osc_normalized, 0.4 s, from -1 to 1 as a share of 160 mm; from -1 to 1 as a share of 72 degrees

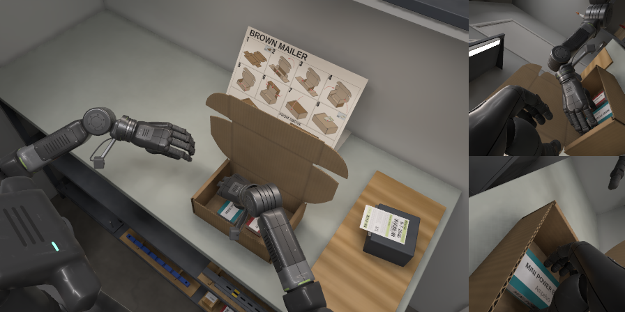R 509 0 886, 35 0 -94, 8 100 3, 66, tips 15 6 125, 21 87 126, 4 87 125, -13 88 122, -28 90 109. L 474 147 1037, 43 -47 -77, -3 84 -54, 32, tips 15 -23 124, 21 -70 126, 4 -71 125, -13 -71 121, -27 -73 110. Base. Camera 15 -280 1832, 53 31 -79, 51 -86 1

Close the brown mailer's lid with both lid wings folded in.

[0.000, 0.000, 0.482, 0.000, 0.000, 0.000, -0.38, 0.000, 0.000, 0.000, 0.000, 0.000, 0.000, 0.000, 0.000, 0.000, 0.006, -0.001, 0.000, 0.000, 0.000, 0.000, 0.000, 0.000, 0.000, 0.000, 0.000, 0.000, 0.34, 0.000, 0.000, 0.000, 0.000, 0.000, 0.000, 0.000, 0.000, 0.000, 0.000, 0.000, 0.000, 0.000, 0.000, 0.000, 0.000, 0.000, 0.000]
